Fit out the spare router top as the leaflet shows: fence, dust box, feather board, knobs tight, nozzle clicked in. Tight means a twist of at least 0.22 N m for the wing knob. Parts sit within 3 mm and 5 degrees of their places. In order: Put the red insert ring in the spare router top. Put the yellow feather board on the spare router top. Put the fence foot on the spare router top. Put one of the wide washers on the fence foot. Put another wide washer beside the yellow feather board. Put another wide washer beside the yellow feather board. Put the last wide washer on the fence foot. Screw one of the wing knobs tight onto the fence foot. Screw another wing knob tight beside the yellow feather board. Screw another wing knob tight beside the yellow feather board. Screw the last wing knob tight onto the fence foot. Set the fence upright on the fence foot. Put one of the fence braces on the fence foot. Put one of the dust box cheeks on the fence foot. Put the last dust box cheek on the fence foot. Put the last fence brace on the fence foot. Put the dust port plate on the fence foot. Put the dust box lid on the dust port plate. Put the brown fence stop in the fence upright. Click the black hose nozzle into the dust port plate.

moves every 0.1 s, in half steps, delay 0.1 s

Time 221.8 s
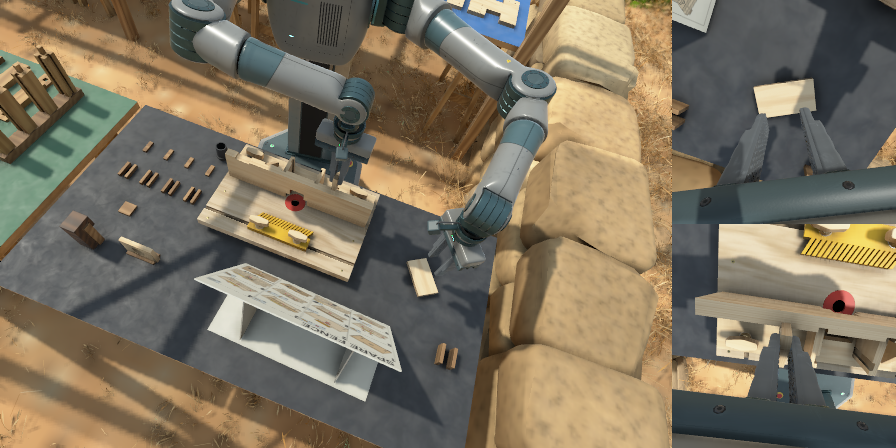C560 R526696386500600500406500535011e448620418 L591708335500600500480500598040e628634412

R498562501
R496550502
R496536502
R498524501
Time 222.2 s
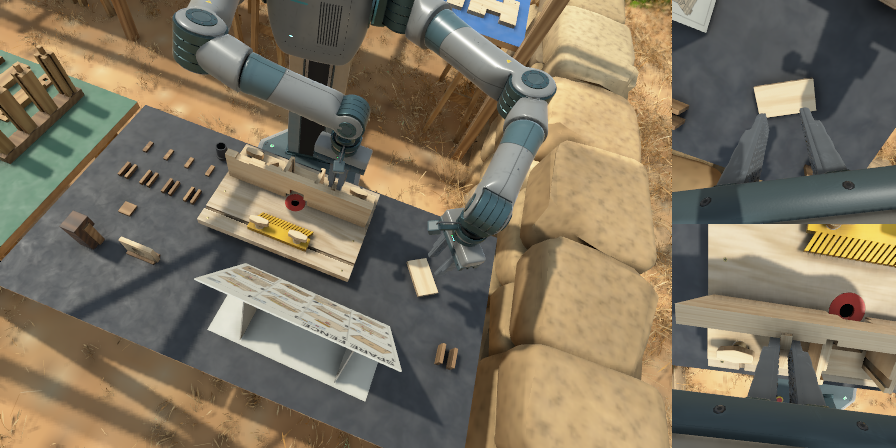C560 R526707386500600500406500535011e448626417 L591708335500600500480500598040e628634412

R498518501
hold
hold
hold
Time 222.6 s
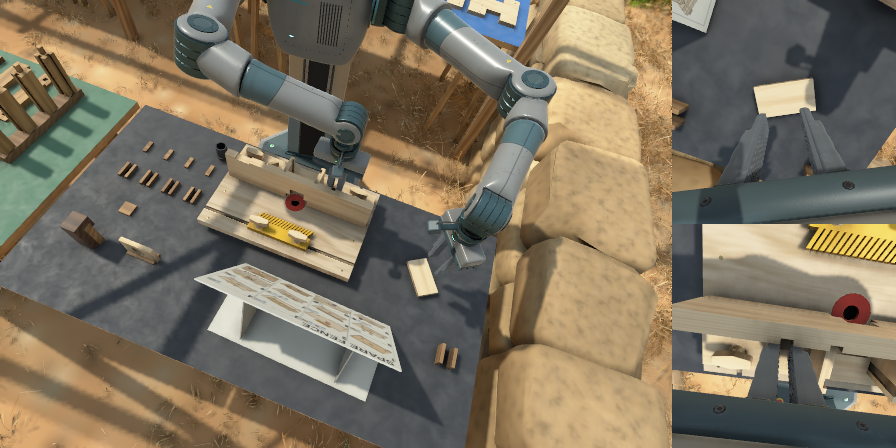C560 R526711386500600500406500535011e448628417 L591708335500600500480500598040e628634412

hold
R498500501500500500510
R498500501500500500509
hold
hold
